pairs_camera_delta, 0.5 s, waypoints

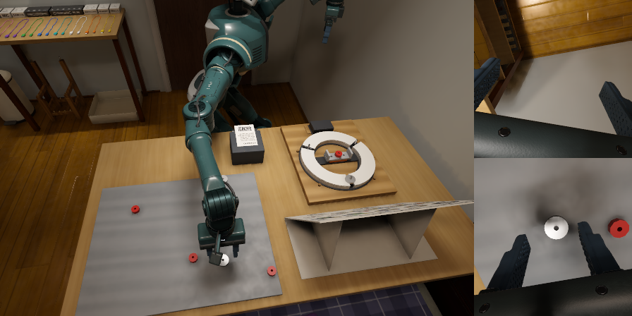R -37 257 717, 1 75 66, -99 10 -11, 54. L 388 -541 1166, -1 65 76, 27 -73 63, 110. Base. Camera 792, 1 -65 -76

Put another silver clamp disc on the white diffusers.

R: position x=-3 y=+33 z=+46 grip=-6 | base forward=+0 left=+0 turn_left=+0.0
